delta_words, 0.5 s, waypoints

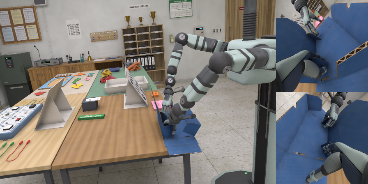R 151 529 1316, 7 99 12, -48 14 -86, 81, tips 13 -10 103, 18 89 104, 3 89 106, -11 90 102. L 131 561 1090, -2 100 3, 38 3 -92, 7, tips 14 -36 102, 18 -68 106, 2 -44 105, -11 -53 101. Base. Camera 1355, -3 27 96, 100 10 0

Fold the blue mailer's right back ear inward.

R right 35 up 10 near 10 tipaway 0t500501501i500500500m500500500r500500500 L right 4 down 16 near 8 tipnear 2 ccw 1 tipright 1 close 6t503478488i499508500m502512495r500500500 B500500500
